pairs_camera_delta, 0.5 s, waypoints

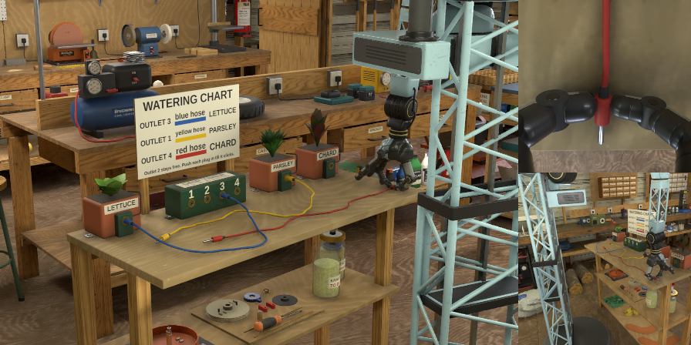R 445 52 2545, -4 95 31, -69 -25 68, 11, tips 0 -19 158, 30 125 157, 0 15 161, -30 125 157. Base. Camera 735, 0 -96 -27

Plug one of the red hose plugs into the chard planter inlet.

position x=-1 y=-14 z=-3 rotation rx=+0.3 ry=-0.6 rz=+0.1 grip=-11 thumb thumb_x=+0 thumb_y=+21 thumb_z=-14 index index_x=+0 index_y=-15 index_z=+12 middle middle_x=+0 middle_y=-33 middle_z=-24 ring ring_x=+0 ring_y=-14 ring_z=+12 | base forward=+0 left=+0 turn_left=+0.0
